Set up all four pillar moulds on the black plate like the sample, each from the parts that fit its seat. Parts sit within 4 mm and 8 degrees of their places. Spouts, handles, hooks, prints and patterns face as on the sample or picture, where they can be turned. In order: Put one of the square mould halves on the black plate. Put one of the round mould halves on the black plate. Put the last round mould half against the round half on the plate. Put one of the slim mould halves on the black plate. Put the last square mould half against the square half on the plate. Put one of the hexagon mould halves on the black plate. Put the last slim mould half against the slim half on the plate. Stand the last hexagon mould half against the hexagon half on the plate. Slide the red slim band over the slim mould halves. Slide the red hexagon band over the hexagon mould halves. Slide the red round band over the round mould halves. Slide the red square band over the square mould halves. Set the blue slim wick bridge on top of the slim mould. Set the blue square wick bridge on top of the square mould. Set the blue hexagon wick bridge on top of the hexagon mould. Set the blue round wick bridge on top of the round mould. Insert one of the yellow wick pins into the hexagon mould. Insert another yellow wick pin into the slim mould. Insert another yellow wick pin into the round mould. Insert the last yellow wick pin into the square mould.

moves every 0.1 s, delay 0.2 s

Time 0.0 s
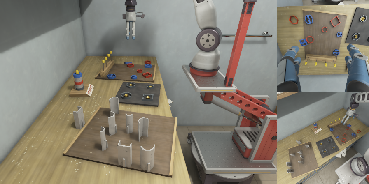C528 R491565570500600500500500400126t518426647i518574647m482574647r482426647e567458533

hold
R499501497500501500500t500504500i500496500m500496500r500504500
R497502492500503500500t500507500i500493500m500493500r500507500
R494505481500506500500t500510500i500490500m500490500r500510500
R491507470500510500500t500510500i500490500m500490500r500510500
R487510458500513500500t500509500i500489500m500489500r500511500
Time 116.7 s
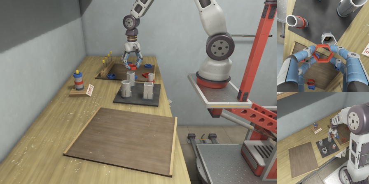C528 R494598513500600500407500462036t519474646i518526646m482525646r482474646e554464494

R498499493
hold
hold
hold
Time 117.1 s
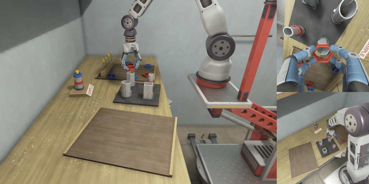C528 R493597506500600500407501464036t519474646i518526646m482525646r482474646e553464490

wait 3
R499505499
R499509499
R499511499
R500510500
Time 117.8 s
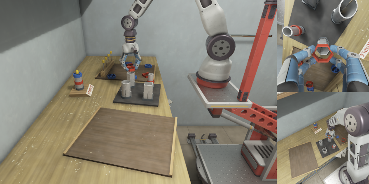C528 R493598506500600500407500464036t519474646i518526646m482525646r482474646e553464490

R499510500
R500511500499500499500
R500516500
R500521500
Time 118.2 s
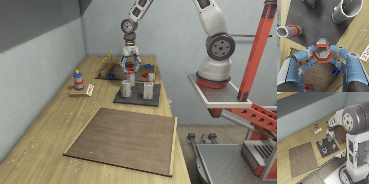C528 R492603506501600500407500464036t519474646i518526646m482525646r482474646e550466491

R500526500
R500527500
R500523500
R500518500
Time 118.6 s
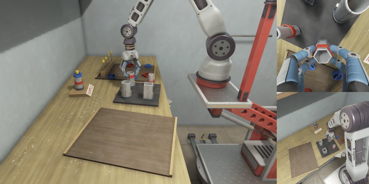C528 R492609506501600499407501464036t519474646i518526645m482525645r482474646e545469492

R500513500
R500511500
R500508500
hold
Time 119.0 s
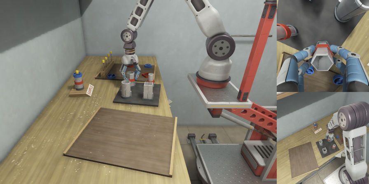C528 R492615506501600499407501464036t519474646i518526645m482525645r482474646e541472494

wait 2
R500505500
R500507500
R500507500
R500506500i501487497m501487497r501515495
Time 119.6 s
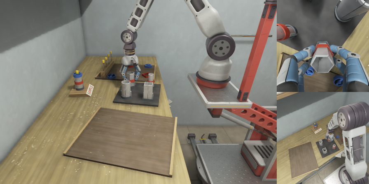C528 R492616506501600499407501464036t519474646i518526645m482525645r482474646e540473494

hold
hold
R500507500t500511497i501485496m501486496r501517495
R500508500
R500509500i500484496m500485496
hold
R500509500
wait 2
R500504500t500505498i500492498m500492498r500509498
R500500500t500501500i500499500m500499500r500501500
R501500500t500499500i500501500m500501500r500499500
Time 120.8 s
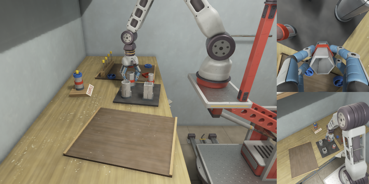C528 R492616506501600499407501464036t519474646i518525645m482525645r482474645e540473494

R501500500
R500499500t500499500i500501500m500501500
R500496500t500499500r500499500
R500491500t500495500i500505500m500505500r500495500
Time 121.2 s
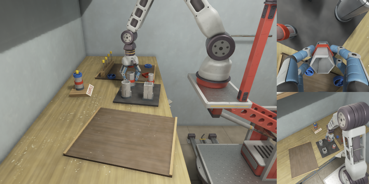C528 R492616506501600499407501464039t519472646i518527645m482527645r482472646e540473494

R500484500t499490500i500510500m500511500r500490500
R499472500t499488501i500514501m500514501r500487501
R500463501i500510501
R500461507500501500500m500506501
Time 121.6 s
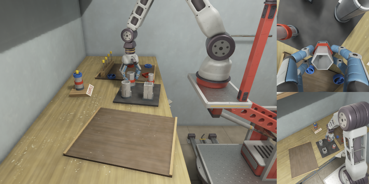C528 R493613506501600499407501464048t519468646i518531646m482531645r482469646e543471493

R500468516r500498500
R499482529500501500500
R498496539
R498509548500502500500
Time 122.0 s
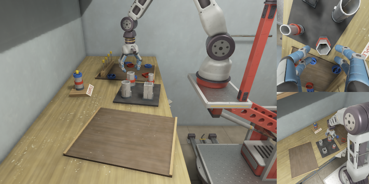C528 R492598509501600499406501465066t518459647i518541647m482541647r482459647e552465492

R497514552
R497517555501502500500
R498518555
R498517556501502500500
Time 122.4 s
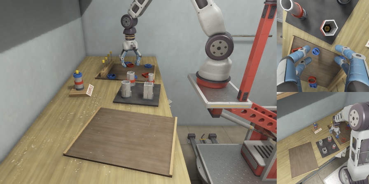C528 R491600527501600499406500466066t518459647i518541647m482541647r482459647e550468501

R498517556
R497517556501502501500
R497517555
R497516555500502500500
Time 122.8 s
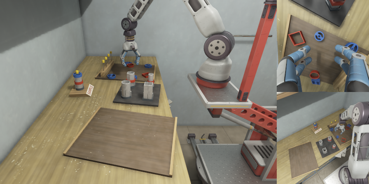C528 R491607549501600499405501468066t518459647i518541647m482541647r482459647e545475514

R498516555500502500500
R498517555
R498516553501502501500
R498515547
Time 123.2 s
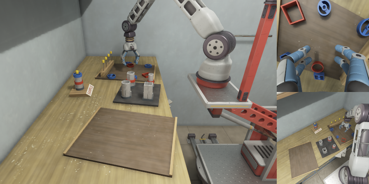C528 R489613572501600499404500471066t518459647i518541647m482541647r482459647e542486528

R498511539
R499508527501501500500
R499505517
hold
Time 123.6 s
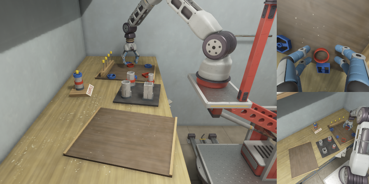C528 R489619591500600499404500473066t518459647i518541647m482541647r482459647e541497539

R500501502
hold
R500500500
hold
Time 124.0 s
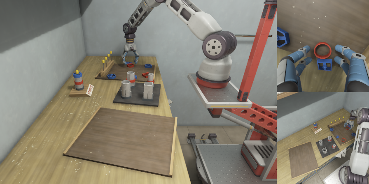C528 R488621595500600500404500473066t518459647i518541647m482541647r482459647e541500542

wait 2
R500506500t500503500i500496500m500496500r500503500
R500512501t500507500i500493500m500493500r500507500
R500515501t500510500i500490500m500490500r500510500
R500512501t500511500i500489500m500489500r500512500
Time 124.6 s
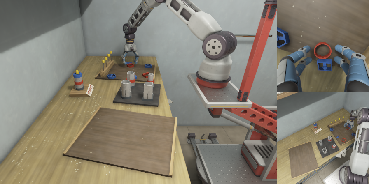C528 R488622595500600500404500473064t518460647i518540647m482540647r482460647e540500542

R500507500t500512500i500488500m500488500r500512500
Rt500503499i500497499m500496499r500503499
Rt500506498i500492498m500492498r500508498
Rt500510497i500485496m500486496r500513496
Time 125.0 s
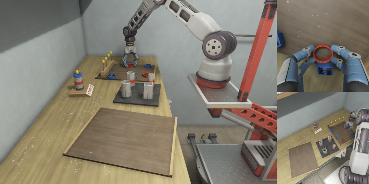C528 R488626596500600500404500473042t518472647i518529647m482529647r482471647e539503543

Rt500513497i500483496m500484496r500516496
hold
Rt500511497
R500497499
R500491498
R500486490500502500500
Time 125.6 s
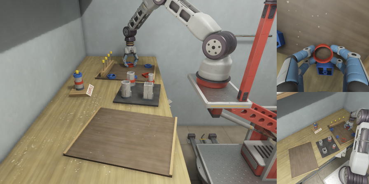C528 R488626596500600500404500473039t518473646i518528646m482528646r482473646e539503543

R500484477500504500500
R500483462500506500500
R499481451500508500500
R499481446500509500500
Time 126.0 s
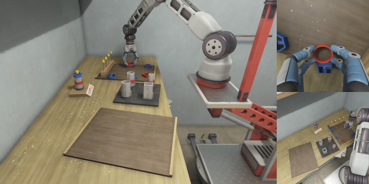C528 R489621591500600500403500476039t519473646i518528646m482528646r482473646e540498540

R499482443499509500500
R500482443499509500500
R500482443499509500500
R499483443500509500500
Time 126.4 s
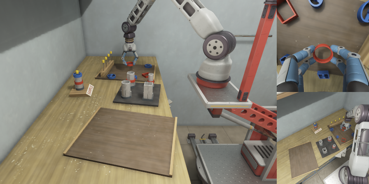C528 R488614571500600500401500487039t519473646i518528646m482528646r482473646e542486527

R499483443500509499500
R499483443499510499500
R500483444499510500500
R500484444499509500500
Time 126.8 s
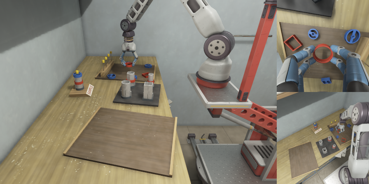C528 R488607547500600501400500500039t519473646i518528646m482528646r482473646e544476513

R500484444500509500500
R499488444500509500500
R499493442499509500500
R499498441499509500500
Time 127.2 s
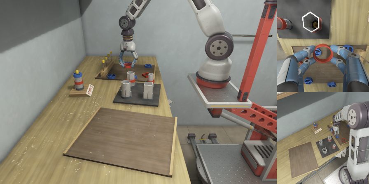C528 R488600525500600500401500514039t519473646i518528646m482528646r482473646e548468500

R499498441499510500500
R500499442500510500500
R499498442499510500500
R500499447499509500500
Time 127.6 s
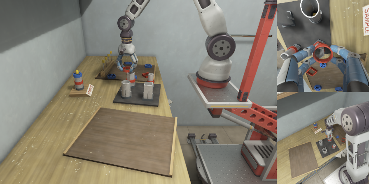C528 R488598501500600500404500527039t519473646i518528646m482528646r482473646e550465488

R500499455499507500500
R500499466500505500500
R499499477500504500500
R499500488
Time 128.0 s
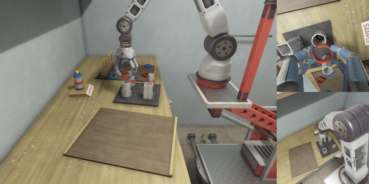C528 R488598480500600500408500538039t519473646i518528646m482528646r482473646e551464478

hold
R500500499499500500500
hold
hold
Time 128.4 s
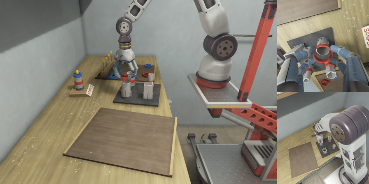C528 R488598473500600500409500542039t519473646i518528646m482528646r482473646e551464475

hold
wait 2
R500504501
R500508501
R501511501499500501500
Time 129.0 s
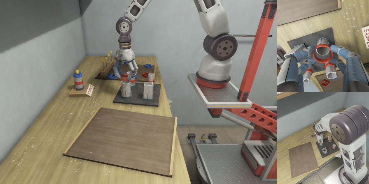C528 R488598473500600500409500542039t519473646i518528646m482528646r482473646e551464476

R501510500
R500510500
R499511500
R500516500
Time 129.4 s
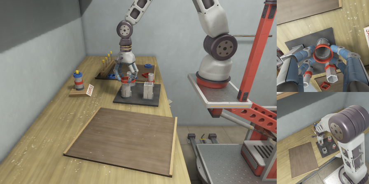C528 R488602474499600499409500542039t519473646i518528646m482528646r482473646e549465476

R500521500
R500526500
R501526500i501484495m501485496r501514496
R501521500
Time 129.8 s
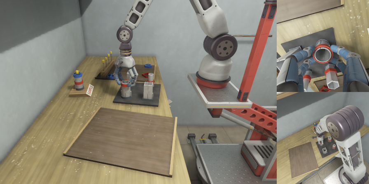C528 R487608474499600499409500542039t519473646i518528646m482528646r482473646e545468476

R501516500
R500512500
R500510500
R500507500
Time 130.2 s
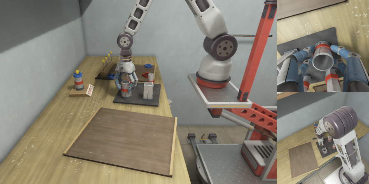C528 R488614474499600499409500542039t519473646i518527646m482527646r482473646e540471476

hold
hold
hold
R500504500i501484496m501485496r501514497
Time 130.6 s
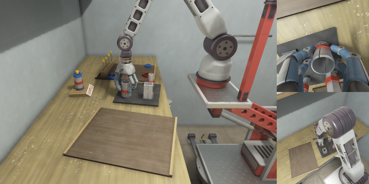C528 R488616474499600499409500542039t519473646i518527646m482527646r482473646e538473476

R500505500
R500505500
R500506500i501485496m501486496r501514497
Ri501485496m501486497r501514497
Ri501485496m501486497r501514497
Ri501485496m501486497r501514497
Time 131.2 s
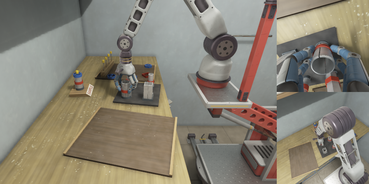C528 R488616474499600499409500542039t519473646i518527646m482527646r482473646e538473476

Ri501485496m501486497r501514497
Ri501485496m501486497r501514497
R500504500t500505499i501492499m501493499r501507499
R500501500t500501500i500499500m500499500r500501500
R500500500t500499500i500501500m500501500r500499500
hold
R500499500t500499500i500501500m500501500r500499500
R500497500t500499500r500499500
R500493500t500495500i500505500m500505500r500495500
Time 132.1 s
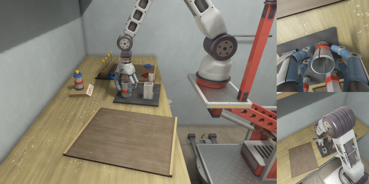C528 R488616474499600499409500542042t519471646i518529646m482529646r482471646e538473476

R500488500t500490500i500510500m500510500r500491500
R500477500t500489500i500512500m500513500r500489500
R500465500t500490500i500511500m500511500r500489500
R502459505500501500500
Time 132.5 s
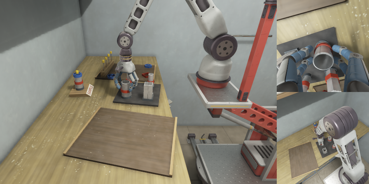C528 R488612474499600499409500542055t519464647i518535646m482535646r482465646e540471476

R506464514500503500500
R511476526500506499500
R516491537500509499500
R519502547500511499500
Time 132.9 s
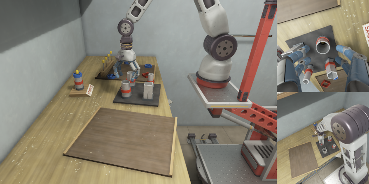C528 R489598477499600499410499544071t519457647i518544646m482544646r482457646e551464477

R522507553501512500500
R522507555501512500500
R523507554501512500500
R522510552500511500500
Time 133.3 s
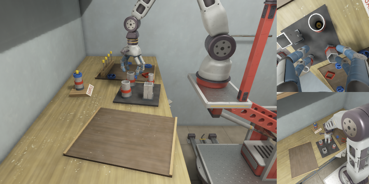C528 R497598496499600499418500557071t519457647i518544646m482544646r482456646e556462485

R521515548501511499500
R519521547501511499500
R520525548501511499500
R521527549501511500500
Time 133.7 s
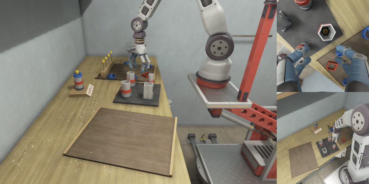C528 R506603517500600499428500570071t519457647i518544646m482544646r482456646e557462495

R520527548501510500500
R518525544501510500500
R516522538500508500500
R512516528501506500500
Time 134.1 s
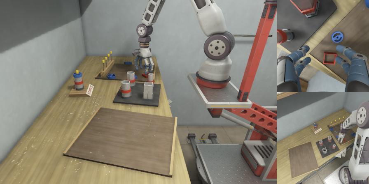C528 R514614536500600499439500579071t519457647i518544646m482544646r482456646e554468508

R508511518501504500500
R504506510501503500500
hold
hold
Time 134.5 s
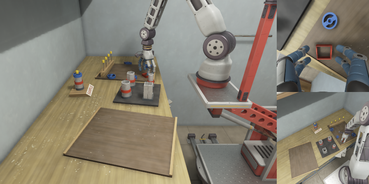C528 R518620547499600500446500584071t519457647i518544646m482544646r482456646e553473518

hold
hold
hold
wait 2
R500506500t500504500i500496500m500496500r500504500
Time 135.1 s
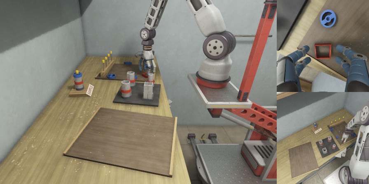C528 R518620547500600500447500585071t519457647i518544646m482544646r482456646e553473519

R500512501500499499500t500507500i500493500m500493500r500507500
R500514501t500510500i500489500m500489500r500511500
R500511501t500511500i500488501m500488501r500512501
R500506500t500512500i500488500m500488500r500512500
R500503500t500502500i500497500m500497500r500503500
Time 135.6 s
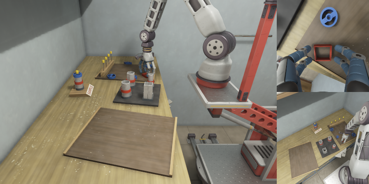C528 R519624547501600500446500584060t519463647i518538646m482538646r482462646e550475521

Rt500505498i500492498m500492498r500508498
Rt500510497i500485496m500485496r500514496
Rt500512497i500483496m500483496r500517496
hold
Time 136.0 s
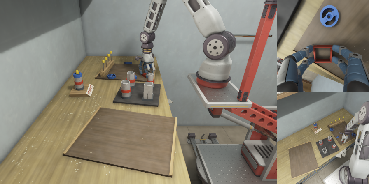C528 R519625547500600500446500584049t519468647i518533647m482532647r482468647e549476522

hold
R500494498
R500488494500498500500
R500479483500495500500
R499474471500491500500
R500467460500488500500
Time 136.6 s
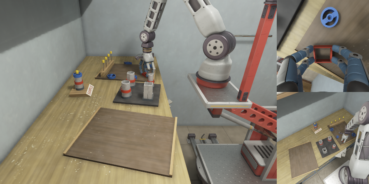C528 R519623546500600500445500584047t519469646i518532646m482532646r482469646e550475520

R499464455499486500500
R500462454499486500500
R499464454499486500500
R500470456500487500500
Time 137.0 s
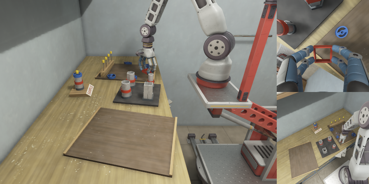C528 R518611532500600500433500574047t519469646i518532646m482532646r482469646e557465507

R499479457500487500500
R499489453499486500500
R499496446499483500500
R499499441499482500500
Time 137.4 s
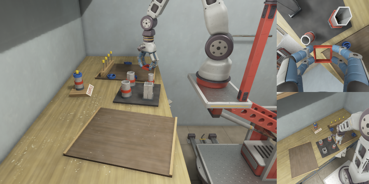C528 R518598514500600501420499561047t519469646i518532646m482532646r482469646e568458493

R499499440499482500500
R499500441499482500500
R499500445499483500500
R499500453499485500500
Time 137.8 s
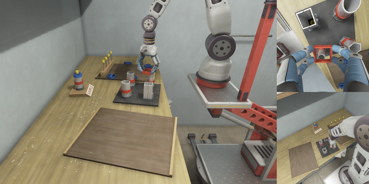C528 R518597492500600500408500540047t519469646i518532646m482532646r482469646e570456483

R499500462499489500500
R499500474499492500500
R500500484499495500500
R500500493
